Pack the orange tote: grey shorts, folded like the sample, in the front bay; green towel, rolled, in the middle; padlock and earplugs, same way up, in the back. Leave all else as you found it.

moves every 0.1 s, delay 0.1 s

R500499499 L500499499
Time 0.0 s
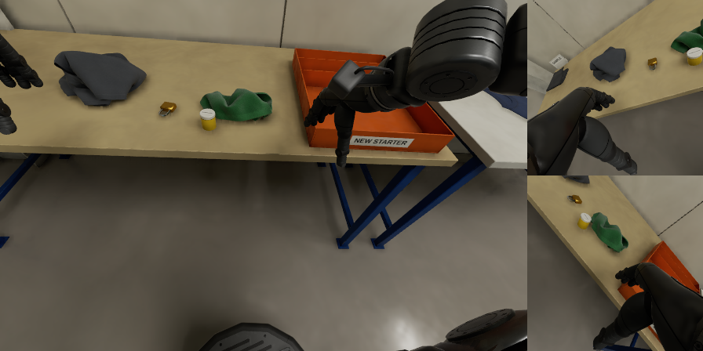C551 R535568329500600500465500594096t515488623i521606624m504606625r487607622l472604602e614505272 L416549320500600500535500406096t515512623i521394624m504394625r487393622l472396602e379535242 E479539

E510498
E534493
E569486
E602479
E623475
E628474
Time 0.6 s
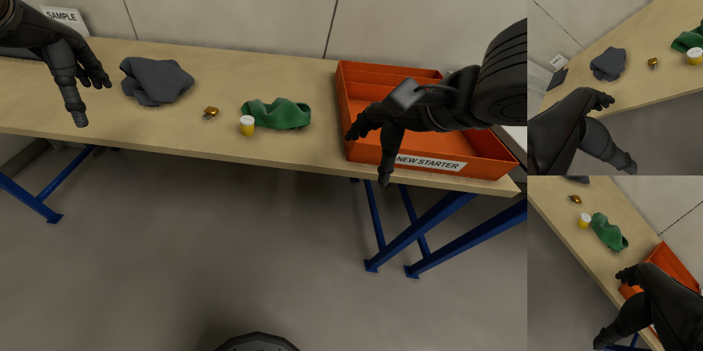C549 R556568318500600500487500599096t515488623i521606624m504606625r487607622l472604602e621505245 L438550335500600500513500401096t515512623i521394624m504394625r487393622l472396602e385536267 E492537

E615476
E586482
hold
hold
hold
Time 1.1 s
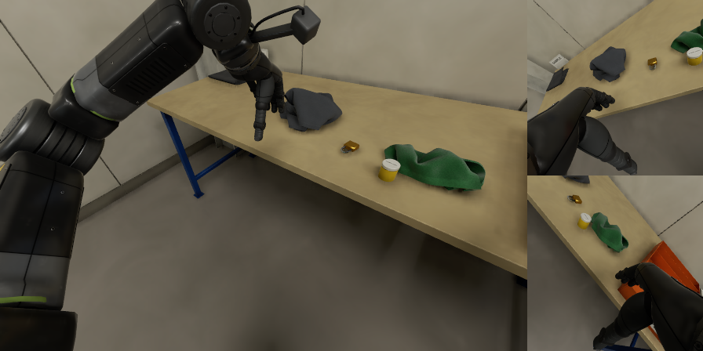C541 R594571276500600500539500592096t515488623i521606624m504606625r487607622l472604602e612508180 L502553350500600500461500408096t515512623i521394624m504394625r487393622l472396602e421538319 E523530

hold
hold
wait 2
R499497499 L499497499
R499492498e498493499 L499492498e503501500
R499485498501500499500e497484498 L498484497501500499500e505498500
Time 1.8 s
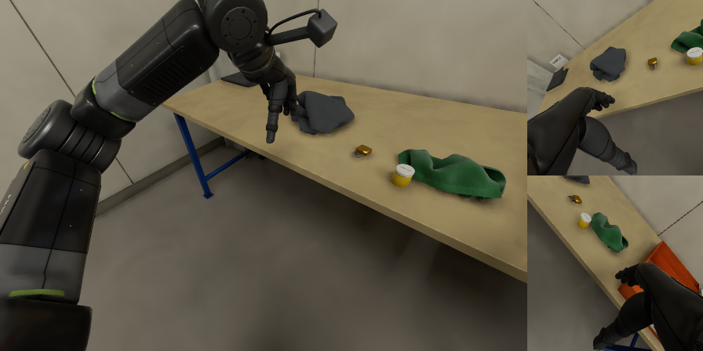C541 R595571273500600500542500591096t515488623i521606624m504606625r487607622l472604602e611508177 L505552350500600500458500409096t515512623i521394624m504394625r487393622l472396602e423538321 E525530

R499478498e495474498 L498477497e506492497
R498473498e495470499 L498473498e507487496
R499471499e494469499 L499471499e509484496
R499474499e495471500 L500474500e507484496
R500478500e496473500 L500478500e505484495
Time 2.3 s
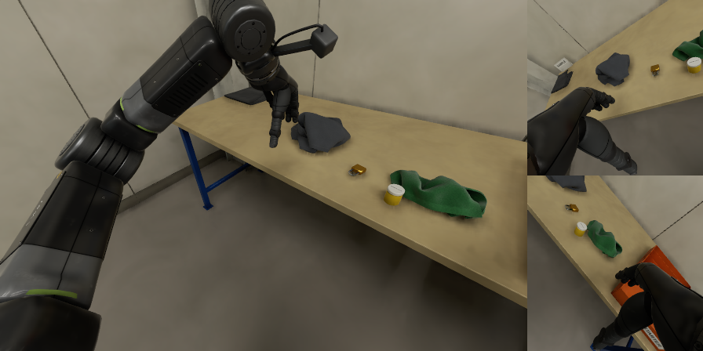C538 R598571279501600501542499591096t515488623i521606624m504606625r487607622l472604602e611509182 L508552356501600501458501409096t515512623i521394624m504394625r487393622l472396602e430546327 E525530

R499478500e497474500 L500479500e504483495
R499478499e497474500 L499478500e503483495
R499477499e497474500 L499478499e504482495
R500478499e497473500 L499478499e504482495
R500478500e497473501 L499479500e504483495
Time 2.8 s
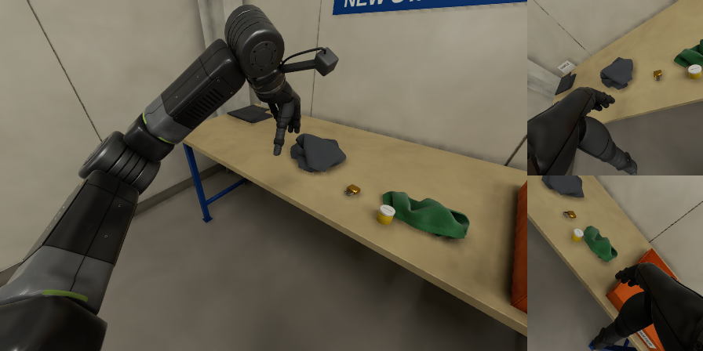C535 R601573285501600500542499591096t515488623i521606624m504606625r487607622l472604602e612509188 L512555363501600500458501409096t515512623i521394624m504394625r487393622l472396602e435551332 E525530

R500477500e497473501 L499477500e505482496
R499477500e497474501 L500478500e505483496
R499478500e498475501 L500478500e506484496
R499480500e498476502 L500481500500500501500e506486497
R500484500500500501500e499477503 L499484500e505489497
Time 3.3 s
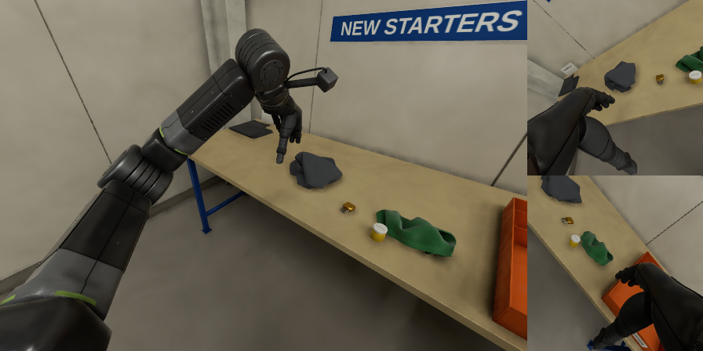C533 R604576291501600500543499590096t515488623i521606624m504606625r487607622l472604602e613508194 L515557369501600500457501410096t515512623i521394624m504394625r487393622l472396602e440556335 E525530

R500491500e500485503 L499492500e505497498
Re501494502 Le504503499
hold
hold
hold
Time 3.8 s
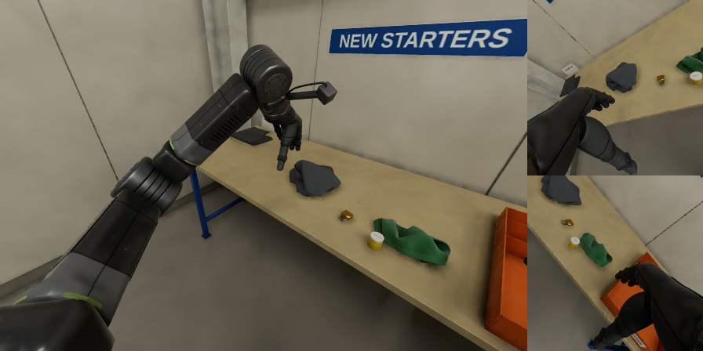C532 R605579293499600500543500590096t515488623i521606624m504606625r487607622l472604602e614508197 L515560371500600500457500409096t515512623i521394624m504394625r487393622l472396602e443560336 E525530

L499498499
hold
B501502499
B504507498
B507512497
B511518495
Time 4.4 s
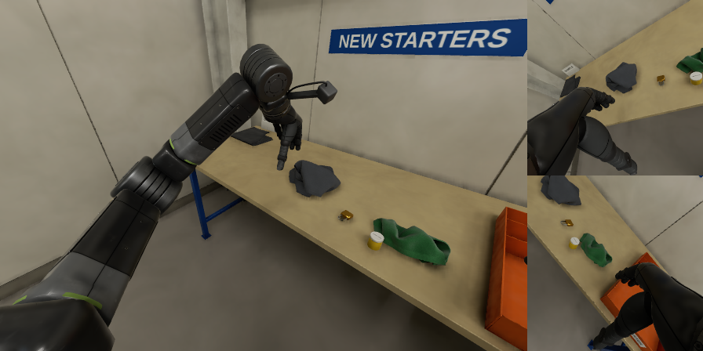C532 R605579293499600500543500590096t515488623i521606624m504606625r487607622l472604602e614508197 L515560371500600501457500410096t515512623i521394624m504394625r487393622l472396602e443560337 E525530

R497499503499500499500 L497500503499500499500 B514522494
B517528492
B520532491
B523537489
B525541488
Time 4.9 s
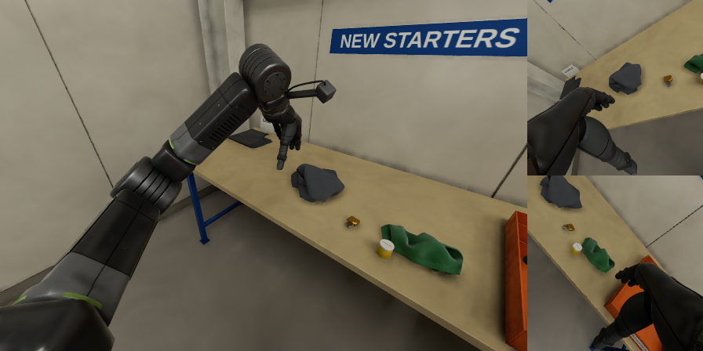C532 R605579293500600500543500590096t515488623i521606624m504606625r487607622l472604602e614507198 L515560371500600500457500410096t515512623i521394624m504394625r487393622l472396602e443560336 E525530

B528545487
B530549486
L498500501 B532552485
B534555484
B536557483
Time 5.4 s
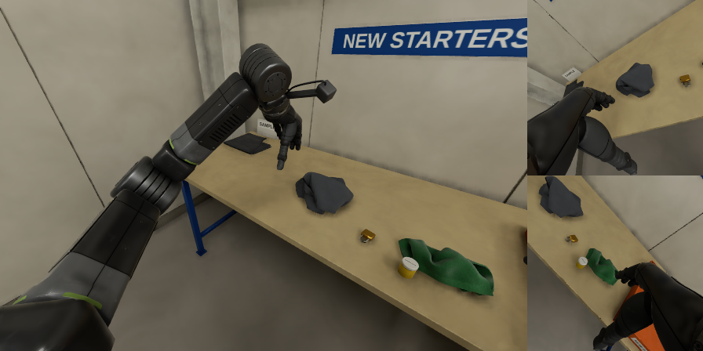C532 R605578293500600500543500590096t515488623i521606624m504606625r487607622l472604602e614507198 L515560371500600500457500410096t515512623i521394624m504394625r487393622l472396602e443560336 E525530

B537559483
B538562482
B540564481
B540564481
B540564482
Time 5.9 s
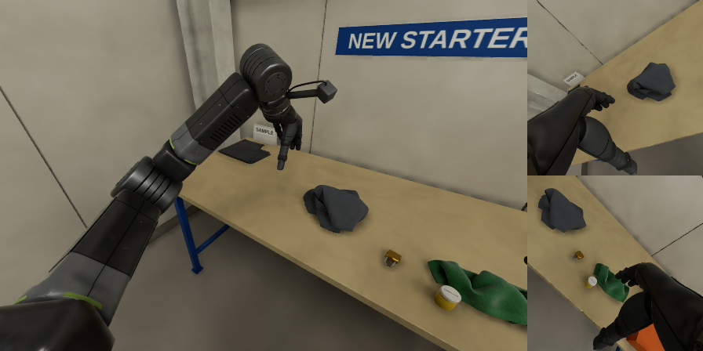C532 R605579293500600500543500590096t515488623i521606624m504606625r487607622l472604602e614508198 L515560371500600500457500410096t515512623i521394624m504394625r487393622l472396602e443560336 E525530

B540564482
B540564481
R500499498 B540564481
B539563482
B538561483
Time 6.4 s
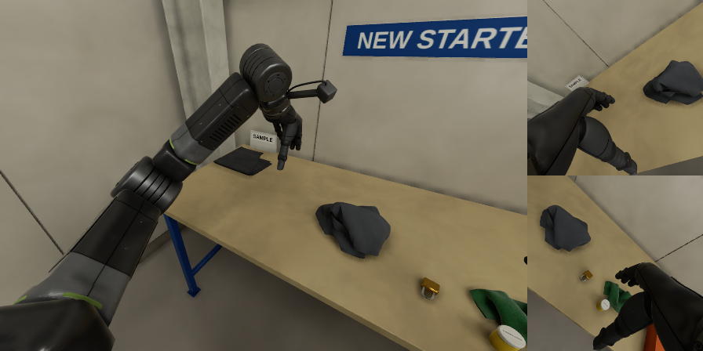C532 R605578293500600500543500590096t515488623i521606624m504606625r487607622l472604602e614507197 L515560371500600500457500410096t515512623i521394624m504394625r487393622l472396602e444560336 E525530

B537559483
B535556483
B533554484
B531550485
B529547487
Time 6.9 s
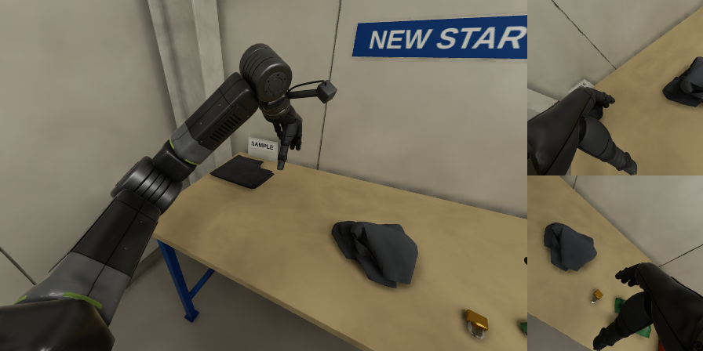C532 R605578293500600500543500590096t515488623i521606624m504606625r487607622l472604602e614507196 L516560371500600500457500410096t515512623i521394624m504394625r487393622l472396602e444559335 E525530

B527543488
B524540489
B522535489
B519531491
B515525493
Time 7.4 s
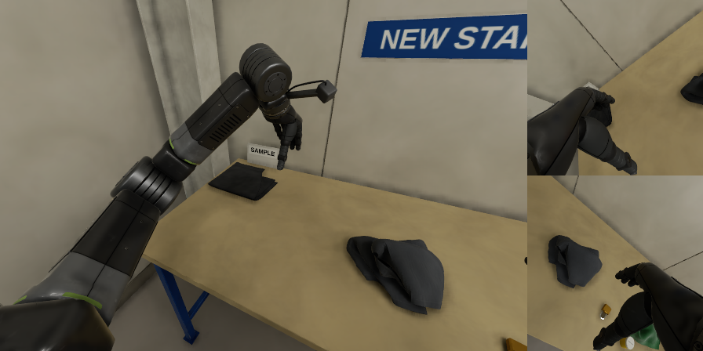C532 R605578293500600500543500590096t515488623i521606624m504606625r487607622l472604602e614507196 L515560371500600500457500410096t515512623i521394624m504394625r487393622l472396602e444559335 E525530

B512520494
B509515495
B506510497
hold
hold
